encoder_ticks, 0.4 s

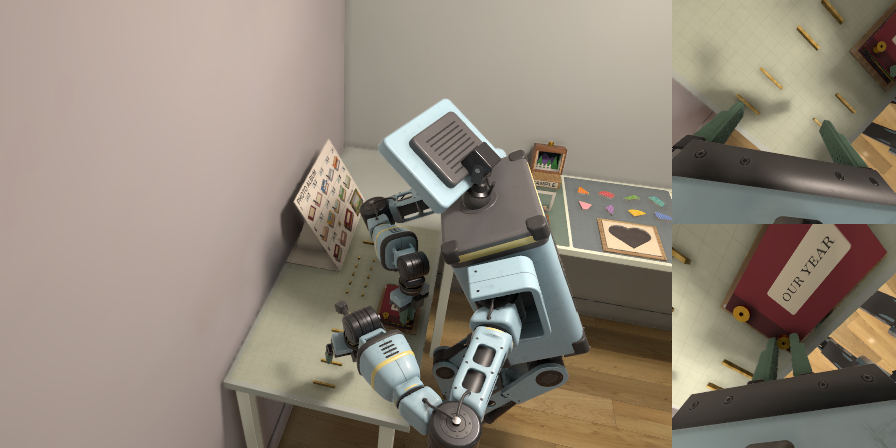R joints 94 2 -90 121 -110 101 164, 259 49 44, 0 0 -100, -73 -68 0, 18. L joints 93 74 -68 131 -92 73 -12, 407 259 113, 14 -32 -94, -92 -38 -1, 106. Torso joints 401. Base. Camera 332 1130 1222, 10 -78 -61, -99 -13 0
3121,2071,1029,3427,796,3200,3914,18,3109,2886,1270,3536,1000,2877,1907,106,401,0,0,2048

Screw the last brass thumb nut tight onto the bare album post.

3148,2073,1012,3427,812,3172,3694,33,3109,2886,1270,3536,1000,2877,1907,106,401,0,0,2048
